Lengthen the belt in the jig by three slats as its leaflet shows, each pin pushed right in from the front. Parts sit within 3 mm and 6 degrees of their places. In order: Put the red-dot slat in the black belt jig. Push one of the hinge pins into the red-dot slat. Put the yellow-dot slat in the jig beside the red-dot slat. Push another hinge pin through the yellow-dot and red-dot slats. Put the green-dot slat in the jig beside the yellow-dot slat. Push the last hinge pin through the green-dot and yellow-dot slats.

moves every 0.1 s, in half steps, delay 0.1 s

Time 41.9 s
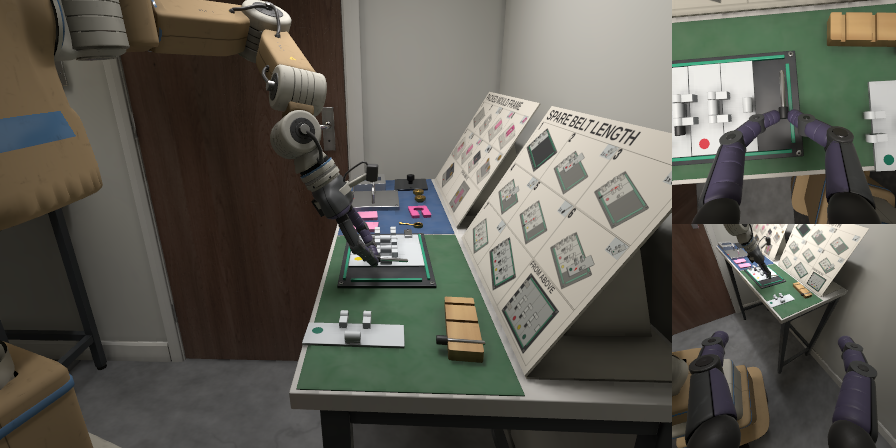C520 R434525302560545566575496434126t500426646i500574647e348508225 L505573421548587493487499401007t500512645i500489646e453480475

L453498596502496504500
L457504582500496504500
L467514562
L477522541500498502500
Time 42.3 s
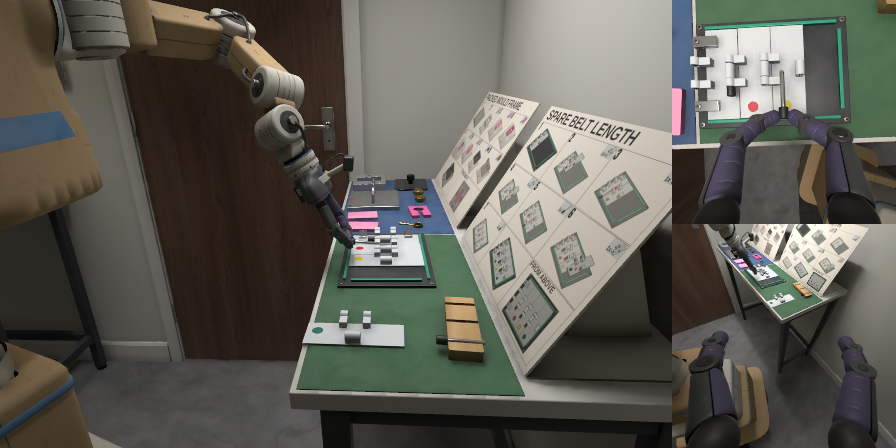C520 R433525302560546566575496434126t500426646i500574647e348508225 L496574439546589495489500401007t500512645i500489646e435481485

L488520518
L495514505
L498508500
L496504500
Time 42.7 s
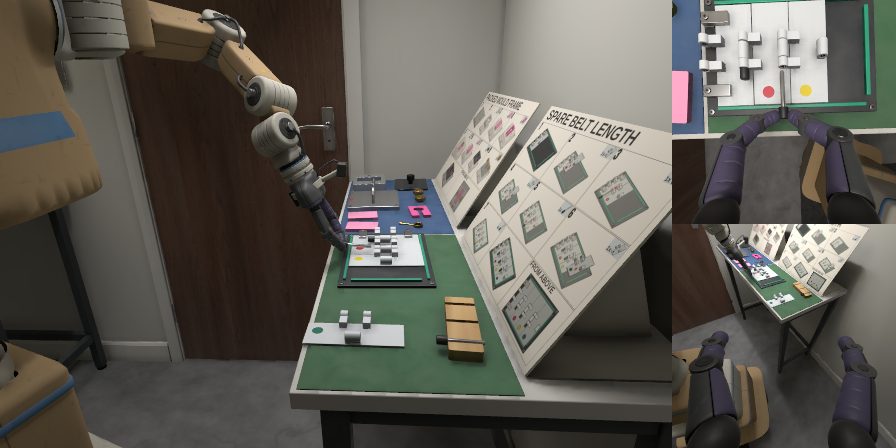C520 R434525302560546566575496434126t500426646i500574647e348508225 L495577443545589495490500401007t500512645i500489646e435481486

L496502500
hold
hold
hold
L500500498500502496500
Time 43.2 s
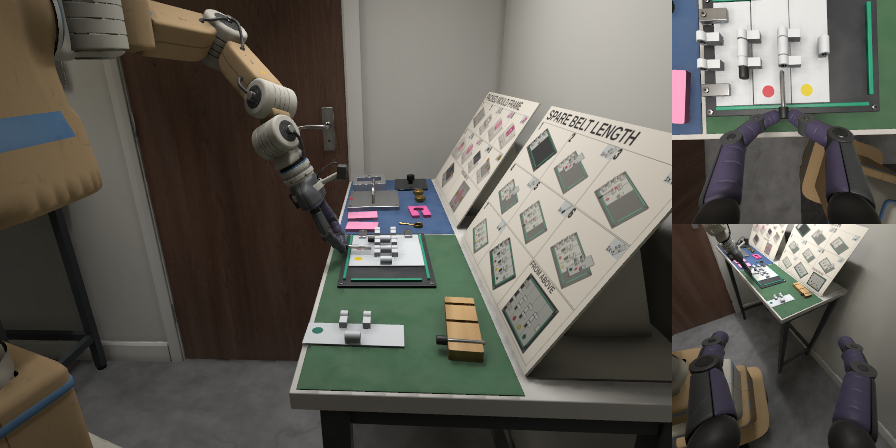C520 R434525302560546566575496434126t500426646i500574647e348508225 L495578443545589495490500400007t500512645i500489646e435481486

L504502498499504492500
L506502497
L506500499
L504500500500500498500
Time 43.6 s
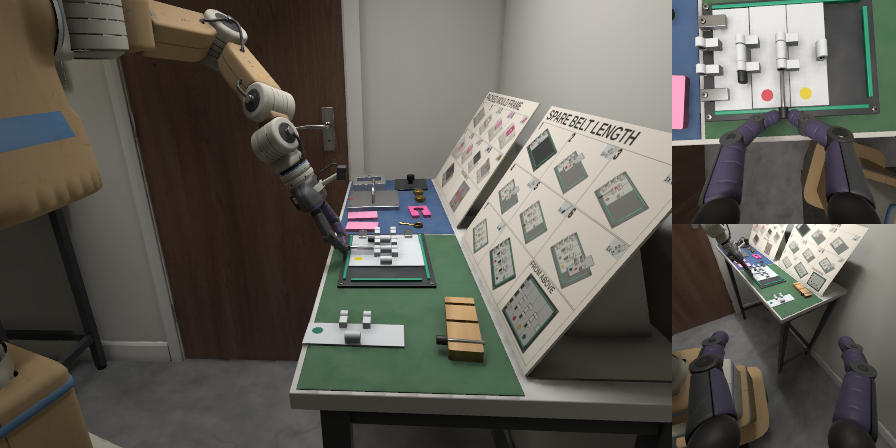C520 R434525302560546566575496434126t500426646i500574647e348508225 L496578442548587494488500401007t500512645i500489646e435481485

L502498500
hold
hold
hold
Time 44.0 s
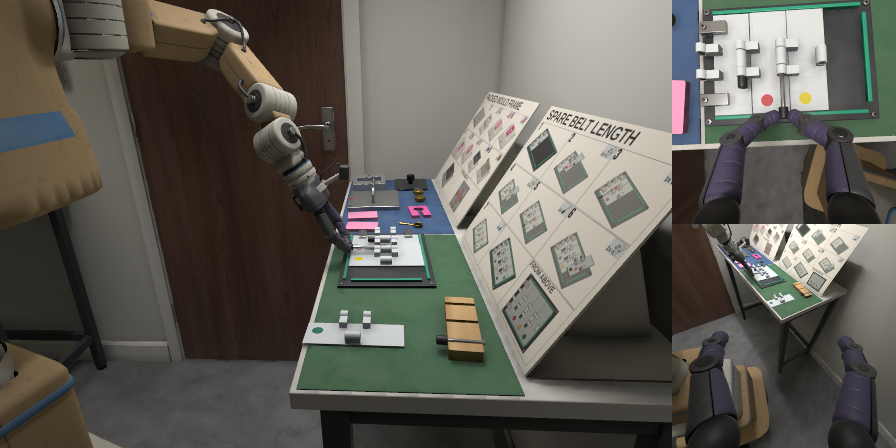C520 R434525302560546566575496434126t500426646i500574647e348508225 L497578442549587494488500401007t500512645i500489646e436481485

L502502500500500498500t500492497i500512495
L508502501500500496500t500493498i500511496
L512502501499500494500t500494498i500510496
L514502498499500494500
L516502498499500494500i500509496
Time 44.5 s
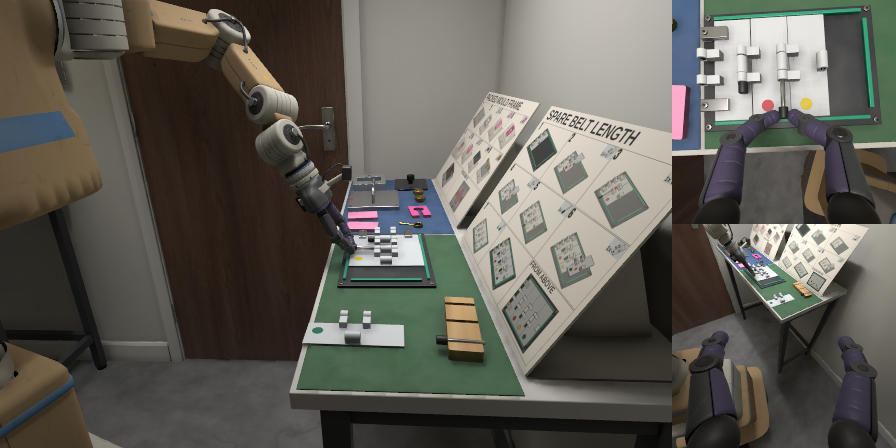C520 R434525302560546566575496434126t500426646i500574647e348508225 L500579442551586494489500401007t500512645i500488646e437482485

L518502498t500495498i500509497
L520504498500500496500
L524504497i500509497
L522504499
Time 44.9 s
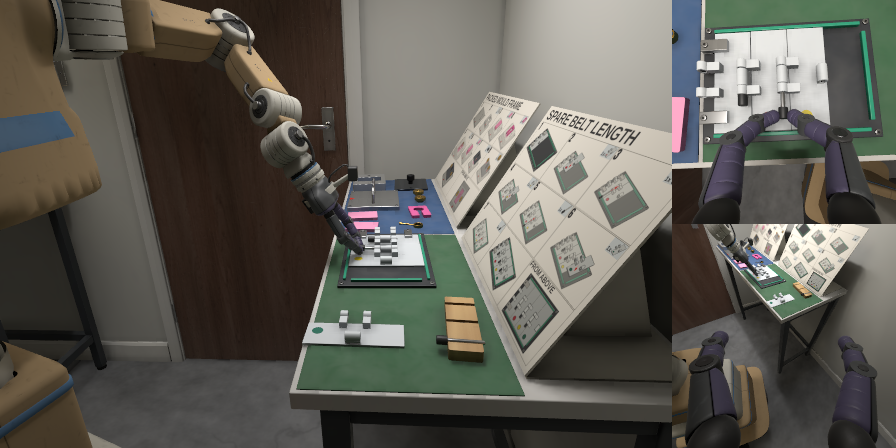C520 R433525302560546566575496434126t500426646i500574647e348508225 L504579441554584494489500401007t500512645i500488646e440482483

L518504500
L508504501502500498500
L504504500
L500504500500500500500
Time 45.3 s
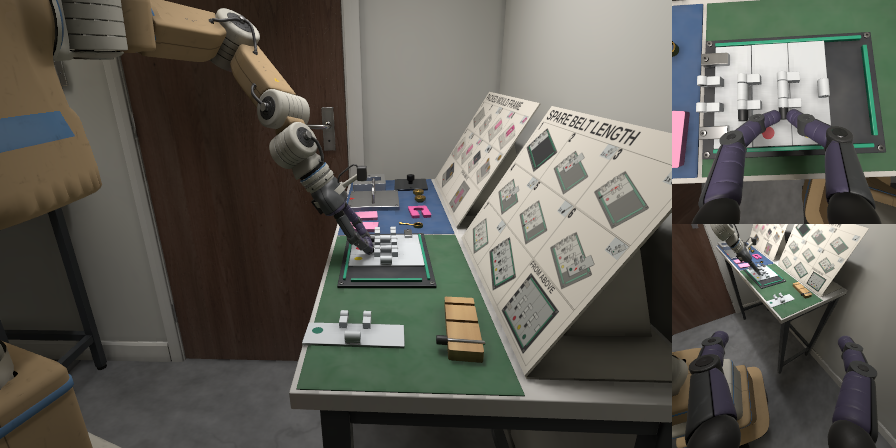C520 R433525302560546566575496434126t500426646i500574647e348508225 L508579441555584494489500401006t500511645i500489646e442482482

hold
hold
L498502502t500497499i500506498
L496500502t500499500i500502500
L496486500t500501500i500499500
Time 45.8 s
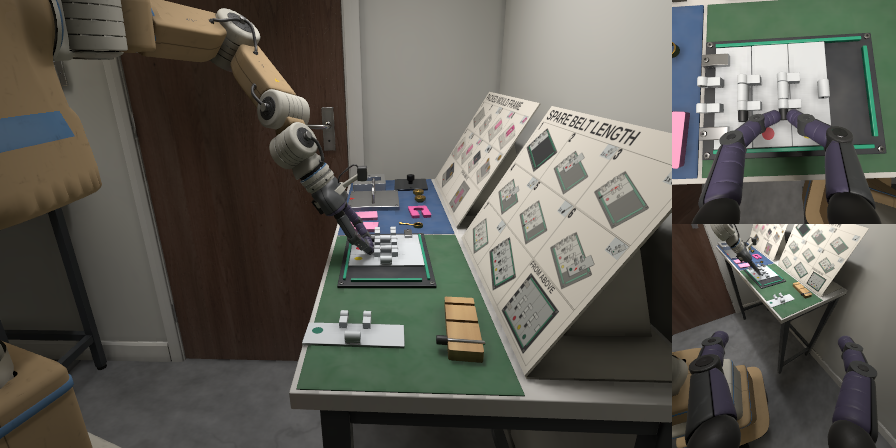C520 R434525302560546566575496434126t500426646i500574647e348508225 L508579441554584494489500401006t500511645i500488646e442482482

L495472495498494502500t500503500i500497500
L494464468493474509500t500505500i500495500
L493464442488452516500t500510500i500490500
L495474424484436522500t500509501
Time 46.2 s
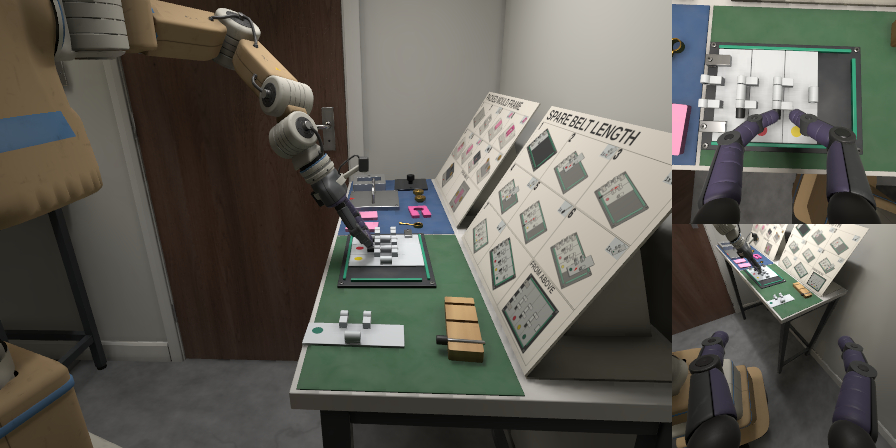C520 R433524302560546565575496434126t500426646i500574647e348508225 L507573435550587498506494400017t500517645i500484646e447481479

L496488418483428524500
L496494414483424524500i500497501
L494496412483422526500
L492496414483424526500
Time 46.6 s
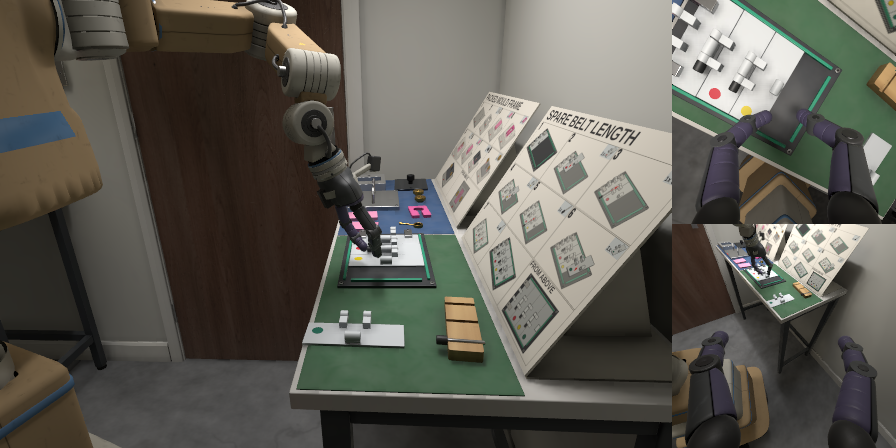C520 R434525302560546566575496434126t500426646i500574647e348508225 L507571418532594508558487419029t500523646i500478647e468479458

L492498414483424526500
L492498414481424526500e544500396
L492500416481426524500e533504405
L494504428482436520500e523514423
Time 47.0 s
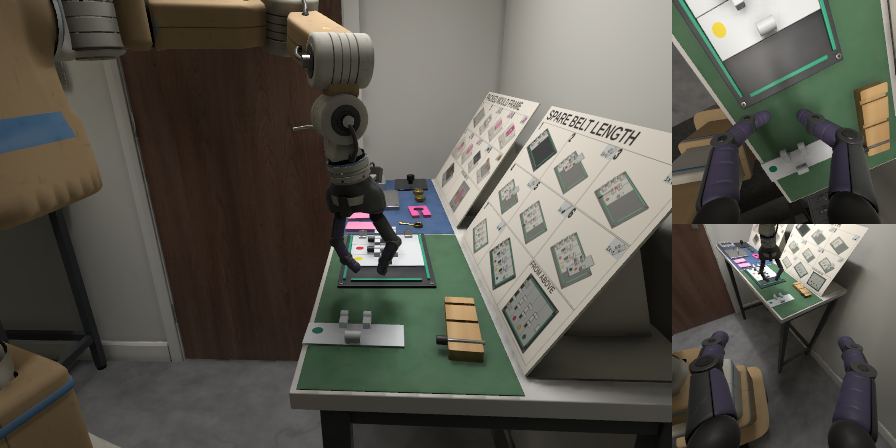C520 R434525301560546566575496434126t500426646i500574647e348508224 L505571400510599506593493463029t500523646i500477647e477479440

L493510442486448518500e514512434
L494516466491466511500e512508446
L496516486496484504500
L496514498
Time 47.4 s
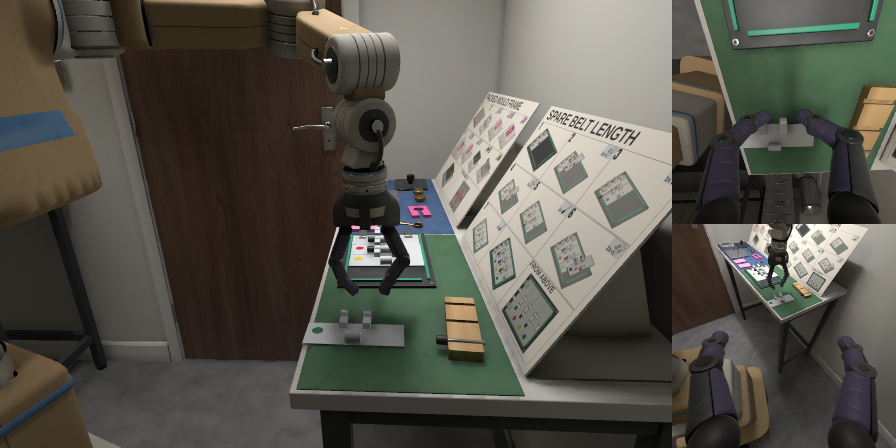C520 R433525301560546566575496434126t500426646i500574647e348508225 L505575391500600501599500490029t500523646i500477647e478480433

hold
L496502502
hold
hold
hold
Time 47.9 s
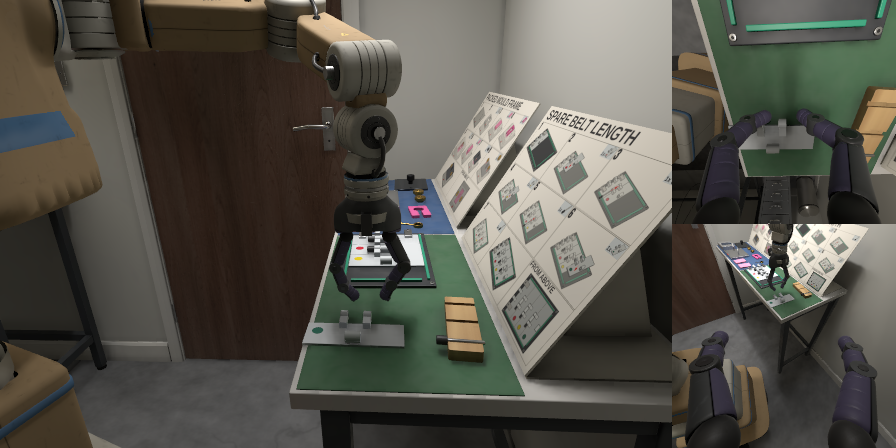C520 R433525301560546566575496434126t500426646i500574647e348508225 L505576390500600500599500490029t500523646i500477647e479481433

L491484495
L486470484
L477474454500502500500
L466490430500504500500
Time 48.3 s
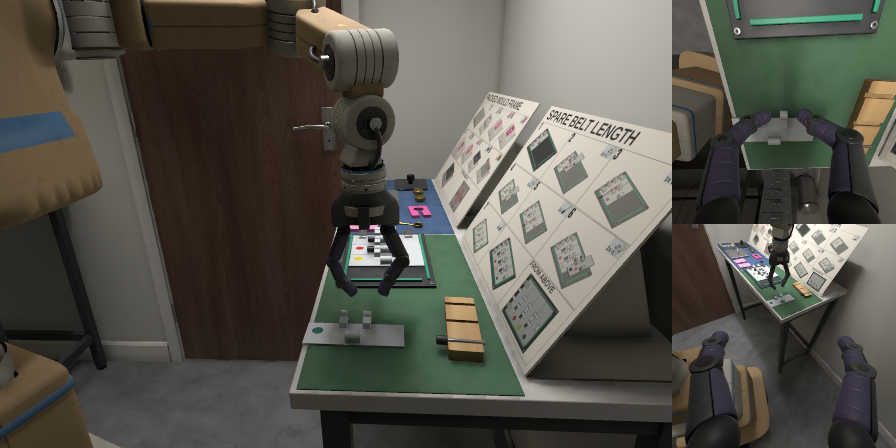C520 R433525302560546566575496434126t500426646i500574647e348508225 L503571386500600500599500489029t500523646i500477647e479479430

L465504428
L471512445500502500500
L483516472
L491516491
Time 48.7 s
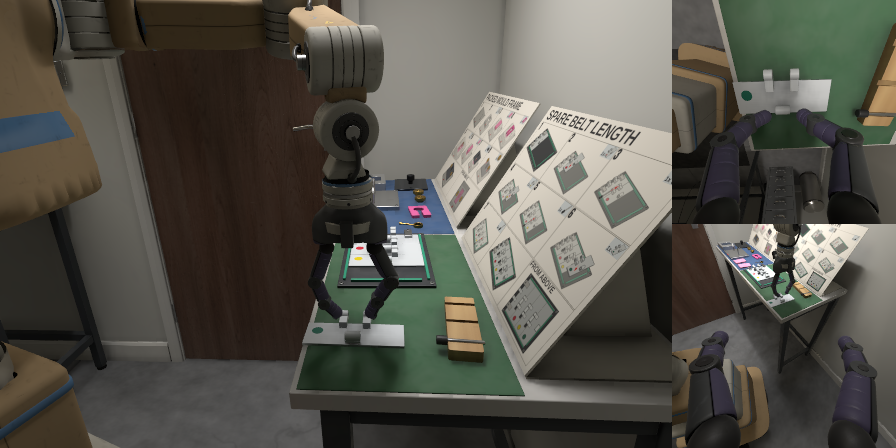C520 R433525301560545566575496434126t500426646i500574647e348508225 L498573373500600500599500488029t500523646i500477647e480481420

L494514501
hold
L496502502
hold
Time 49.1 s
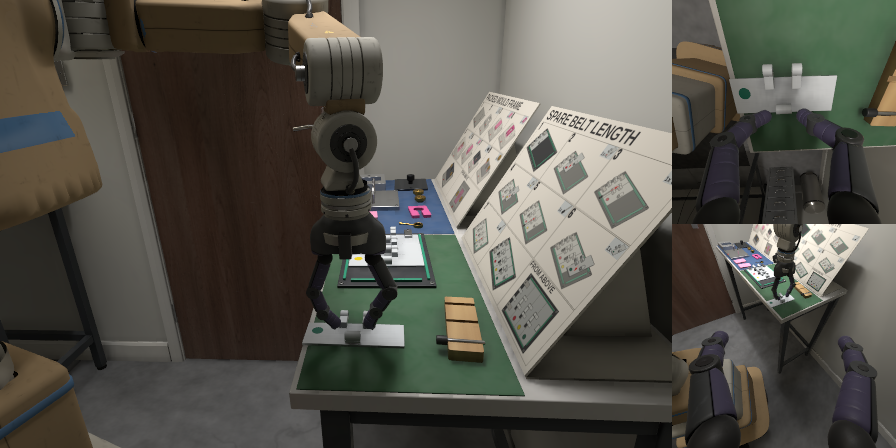C520 R433525301560545566575496434126t500426646i500574647e348508225 L498576373500600500599500488029t500523646i500477647e480482420

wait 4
L495498505
hold
hold
L496500504
hold
L496502502
L494510501
